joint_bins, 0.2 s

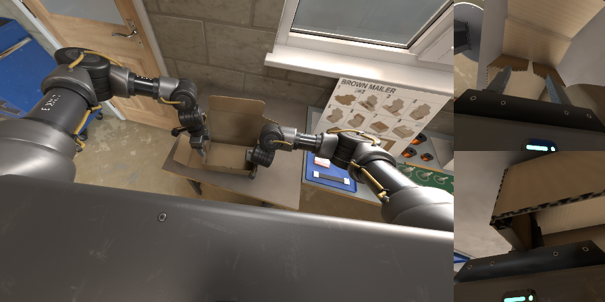R joints 55 15 -92 96 -76 -58 167, 460 -90 21, 40 -2 -92, 3 100 0, 9. L joints 80 25 -110 104 -64 -13 79, 453 159 92, -1 -8 -100, 100 4 -1, 70. Torso joints 819. Base. Camera 109 7 726, 46 6 -88, 13 -99 0

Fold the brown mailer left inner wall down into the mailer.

129 128 129 132 120 128 135 19 130 148 136 139 125 131 160 69 128 128 128 128
